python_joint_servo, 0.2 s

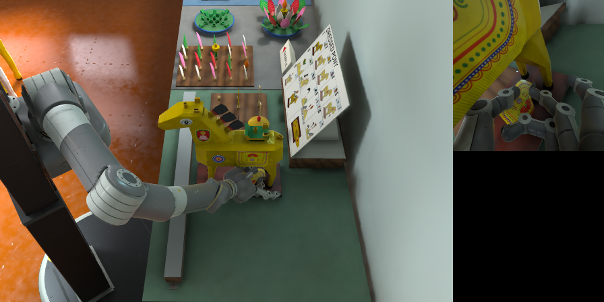R joints 93 85 42 108 90 14 -81, 551 -282 38, 80 21 -57, -1 -93 -36, 16, tips 0 -28 176, 30 85 178, 0 11 178, -30 -25 119. Torso joints 825. Base. Camera -23 -949 1266, 35 52 -78, 82 -57 -1
arm.servo_j([1.623, 1.490, 0.741, 1.892, 1.574, 0.249, -1.420])
arm.gripper.move(0.016)
arm.move_thumb(0.000, -0.028, 0.176)
arm.move_index(0.030, 0.085, 0.178)
arm.move_middle(0.000, 0.011, 0.178)
arm.move_ring(-0.030, -0.025, 0.119)
torso.move(0.825)
base.move(0.000, 0.000, 0.000)

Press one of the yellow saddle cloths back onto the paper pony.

arm.servo_j([1.594, 1.461, 0.726, 1.890, 1.611, 0.249, -1.390])
arm.move_thumb(0.000, -0.029, 0.176)
torso.move(0.824)
